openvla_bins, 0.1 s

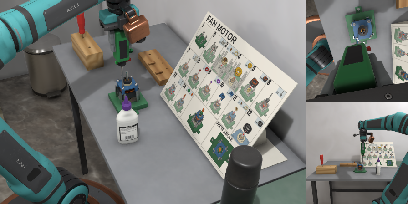R -100 -176 1238, 0 78 62, 90 -28 35, 42. Camera 889, 0 -78 -62

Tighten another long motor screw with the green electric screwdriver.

133 125 128 128 130 130 64
